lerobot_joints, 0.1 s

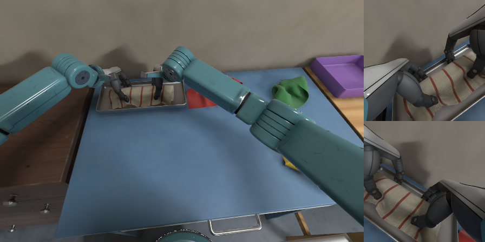R joints 69 3 -57 65 30 -61 54, 658 44 808, 0 31 -95, 100 6 2, 44, tips 17 10 124, 22 69 126, 4 69 126. L joints 70 34 -63 80 51 -53 46, 658 149 807, -1 -31 -95, -100 5 -1, 44, tips 17 -8 124, 21 -68 126, 4 -68 126. Torso joints 218. Base. Head -6 54. Camera 178 -7 1261, 58 -6 -81, -10 -99 0
{"right_j1.pos": 68.9, "right_j2.pos": 3.0, "right_j3.pos": -57.5, "right_j4.pos": 64.7, "right_j5.pos": 29.9, "right_j6.pos": -60.7, "right_j7.pos": 53.9, "right_grip.pos": 46, "right_thumb_x.pos": 16.7, "right_thumb_y.pos": 9.9, "right_thumb_z.pos": 124.1, "right_index_x.pos": 21.5, "right_index_y.pos": 68.6, "right_index_z.pos": 125.9, "right_middle_x.pos": 3.7, "right_middle_y.pos": 69.2, "right_middle_z.pos": 125.7, "left_j1.pos": 70.2, "left_j2.pos": 34.0, "left_j3.pos": -63.2, "left_j4.pos": 80.4, "left_j5.pos": 51.4, "left_j6.pos": -52.9, "left_j7.pos": 46.3, "left_grip.pos": 46, "left_thumb_x.pos": 16.9, "left_thumb_y.pos": -8.4, "left_thumb_z.pos": 124.2, "left_index_x.pos": 21.4, "left_index_y.pos": -67.5, "left_index_z.pos": 126.2, "left_middle_x.pos": 4.2, "left_middle_y.pos": -67.7, "left_middle_z.pos": 126.0, "t1.pos": 217.8, "forward.pos": 0.0, "left.pos": 0.0, "turn_left.pos": 0.0, "pan.pos": -5.8, "tilt.pos": 54.3}

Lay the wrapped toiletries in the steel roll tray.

{"right_j1.pos": 68.8, "right_j2.pos": 3.2, "right_j3.pos": -57.5, "right_j4.pos": 65.3, "right_j5.pos": 29.5, "right_j6.pos": -60.9, "right_j7.pos": 54.2, "right_grip.pos": 69, "right_thumb_x.pos": 14.7, "right_thumb_y.pos": 4.7, "right_thumb_z.pos": 124.1, "right_index_x.pos": 21.5, "right_index_y.pos": 88.4, "right_index_z.pos": 125.0, "right_middle_x.pos": 3.7, "right_middle_y.pos": 86.3, "right_middle_z.pos": 125.3, "left_j1.pos": 70.0, "left_j2.pos": 34.2, "left_j3.pos": -63.2, "left_j4.pos": 80.8, "left_j5.pos": 51.0, "left_j6.pos": -52.8, "left_j7.pos": 46.5, "left_grip.pos": 69, "left_thumb_x.pos": 14.8, "left_thumb_y.pos": -4.9, "left_thumb_z.pos": 124.3, "left_index_x.pos": 21.5, "left_index_y.pos": -88.6, "left_index_z.pos": 125.2, "left_middle_x.pos": 4.2, "left_middle_y.pos": -86.5, "left_middle_z.pos": 125.1, "t1.pos": 217.6, "forward.pos": 0.0, "left.pos": 0.0, "turn_left.pos": 0.0, "pan.pos": -5.7, "tilt.pos": 54.3}
